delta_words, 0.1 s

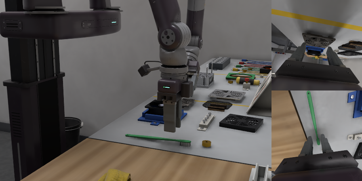R 93 291 850, 0 100 0, 43 0 90, 30. L 160 295 1233, -28 71 -64, 91 -1 -41, 71. Base. Camera 1163, 0 23 97, 100 0 0

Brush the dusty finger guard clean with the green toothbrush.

R right 3 down 2 near 2 tipaway 0 L down 2 B500500500
